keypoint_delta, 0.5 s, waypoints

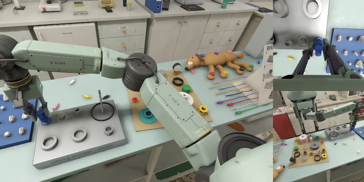R -329 455 340, 0 100 0, -94 0 -35, 27. Base. Camera 558, 4 69 72, 100 -5 0

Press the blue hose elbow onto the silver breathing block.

R500514501489500495510500503 B500500500
